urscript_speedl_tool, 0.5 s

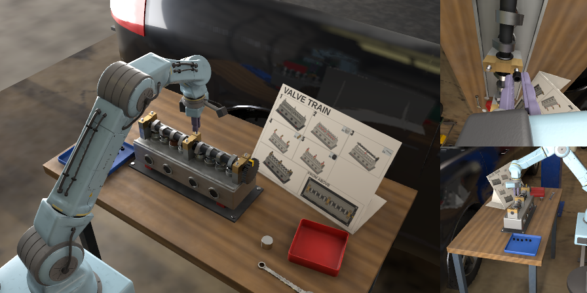R -77 825 1082, 0 100 0, 26 0 97, 12. Base. Camera 1030, 0 64 77, 100 0 0

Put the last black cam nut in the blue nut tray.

speedl(in_tool([0.023, -0.006, -0.062, 0.00, 0.00, 0.33]), a=5)
rq_move(255)
set_base([0.000, 0.000, 0.000])
